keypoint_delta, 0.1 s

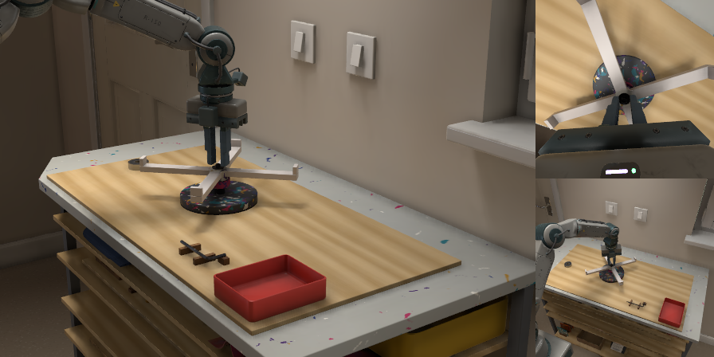R -102 501 1577, 0 100 1, 91 0 -42, 19. Camera 599, 0 33 95, 100 1 0

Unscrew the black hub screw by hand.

R500501500513501516488501485
